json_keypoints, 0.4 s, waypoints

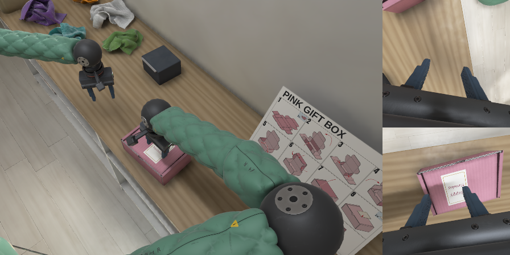R 653 -77 163, 1 14 -99, 8 99 14, 60. L 693 235 163, 0 0 -100, -77 64 0, 60. Base. Camera 310 -502 1037, 45 36 -82, 63 -78 0
{"right": {"points": [651.8, -93.6, 282.0, 649.9, -116.9, 157.7, 656.6, -37.7, 168.6]}, "left": {"points": [693.9, 235.2, 282.8, 662.7, 260.3, 162.8, 724.2, 209.3, 162.7]}, "base": [0.0, 0.0, 0.000]}

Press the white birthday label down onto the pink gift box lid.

{"right": {"points": [651.2, -179.1, 301.8, 649.8, -187.4, 175.6, 656.4, -110.1, 195.9]}, "left": {"points": [694.4, 233.2, 282.7, 663.0, 258.3, 162.8, 725.0, 207.9, 162.7]}, "base": [0.0, 0.2, 0.001]}
